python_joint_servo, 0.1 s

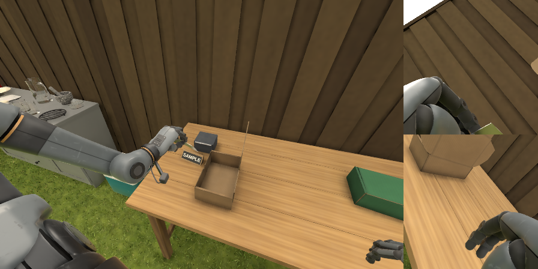R joints -15 83 1 129 87 -45 -16, 458 -300 153, 3 4 -100, 70 71 5, 63, tips 17 7 124, 27 86 125, 6 86 125, -16 86 121. L joints 6 127 -51 132 -56 -53 165, 499 347 289, 76 0 -65, -65 0 -76, 0, tips 17 -41 122, 24 -52 124, 6 -54 123, -13 -49 119. Torso joints 673. Base. Head 30 36. Camera 126 45 664, 70 41 -59, 51 -86 0
right.servo_j([-0.265, 1.447, 0.015, 2.254, 1.516, -0.779, -0.275])
right.gripper.move(0.063)
right.move_thumb(0.017, 0.007, 0.124)
right.move_index(0.027, 0.086, 0.125)
right.move_middle(0.006, 0.086, 0.125)
right.move_ring(-0.016, 0.086, 0.121)
left.servo_j([0.109, 2.219, -0.887, 2.312, -0.981, -0.933, 2.872])
left.gripper.move(0.000)
left.move_thumb(0.017, -0.041, 0.122)
left.move_index(0.024, -0.052, 0.124)
left.move_middle(0.006, -0.054, 0.123)
left.move_ring(-0.013, -0.049, 0.119)
torso.move(0.673)
base.move(0.000, 0.000, 0.000)
head.move(0.530, 0.627)

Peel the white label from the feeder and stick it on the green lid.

right.servo_j([-0.273, 1.448, 0.023, 2.259, 1.515, -0.778, -0.273])
right.move_middle(0.006, 0.086, 0.124)
left.servo_j([0.110, 2.224, -0.890, 2.316, -0.983, -0.937, 2.876])
left.move_thumb(0.019, -0.053, 0.117)
left.move_index(0.023, -0.043, 0.120)
left.move_middle(0.006, -0.049, 0.121)
base.move(-0.003, 0.000, -0.003)
